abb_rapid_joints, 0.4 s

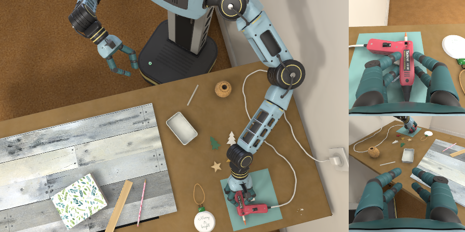R joints 15 21 -25 133 62 -80 67, 380 24 189, 18 83 -53, 98 -21 0, 20, tips 19 -18 131, 19 18 131, -19 18 131, -19 -18 131. L joints 39 70 -55 75 -149 44 -20, 567 617 35, 55 50 -67, 67 -74 0, 21, tips 19 19 131, 19 -19 131, -19 -22 132, -19 23 132. Torso joints 613. Camera 572 329 1085, -14 -9 -99, -52 85 0
T_ROB_R: MoveAbsJ [15.1,20.8,-25.0,133.1,61.6,-80.2,67.3], vmax, fine, tool0;
T_ROB_R: g_MoveTo 20.2;
T_ROB_R: Set_thumb [18.6,-18.2,131.2];
T_ROB_R: Set_index [18.6,18.2,131.4];
T_ROB_R: Set_middle [-18.6,18.2,131.4];
T_ROB_R: Set_ring [-18.6,-18.3,131.4];
T_ROB_L: MoveAbsJ [38.6,70.2,-54.7,75.0,-148.8,44.4,-20.1], vmax, fine, tool0;
T_ROB_L: g_MoveTo 21.2;
T_ROB_L: Set_thumb [18.6,18.8,131.1];
T_ROB_L: Set_index [18.6,-18.7,130.9];
T_ROB_L: Set_middle [-18.6,-21.9,132.3];
T_ROB_L: Set_ring [-18.6,22.6,132.2];
Set_torso [612.8];

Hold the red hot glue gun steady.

T_ROB_R: MoveAbsJ [15.0,20.9,-24.9,133.1,61.7,-80.2,67.2], vmax, fine, tool0;
T_ROB_R: g_MoveTo 19.8;
T_ROB_R: Set_thumb [18.6,-17.5,131.3];
T_ROB_R: Set_index [18.6,18.1,131.4];
T_ROB_R: Set_middle [-18.6,18.1,131.4];
T_ROB_L: MoveAbsJ [32.7,82.0,-57.6,82.3,-138.8,26.4,-31.3], vmax, fine, tool0;
T_ROB_L: g_MoveTo 21.7;
T_ROB_L: Set_thumb [18.6,19.2,130.9];
T_ROB_L: Set_index [18.6,-19.0,131.0];
T_ROB_L: Set_middle [-18.6,-11.3,128.7];
T_ROB_L: Set_ring [-18.6,10.0,128.2];
